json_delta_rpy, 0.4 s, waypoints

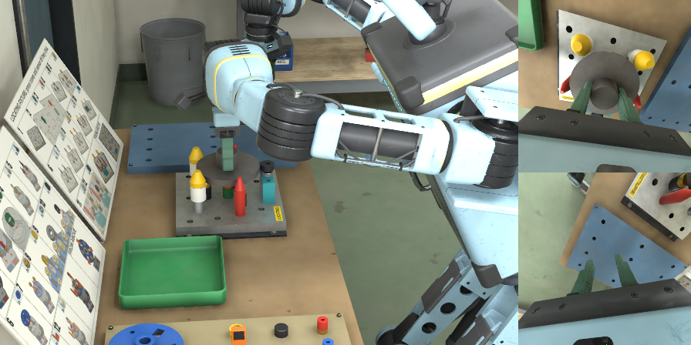R 389 -277 137, 0 0 -100, 72 69 0, 38. L 477 -41 92, -1 -1 -100, 0 -100 1, 44. Base. Camera 541 1476 855, -7 -88 -46, -100 9 0

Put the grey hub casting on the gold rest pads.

{"right": {"position": {"x": -1.6, "y": 0.7, "z": 0.0}, "rotation": {"roll": 0.0, "pitch": 0.0, "yaw": 0.5}}, "left": {"position": {"x": -0.7, "y": 0.2, "z": -5.6}, "rotation": {"roll": 0.3, "pitch": -0.5, "yaw": 0.1}, "grip": 0.30}, "base": {"forward": 0.2, "left": -0.6, "turn_left": 0.0}}
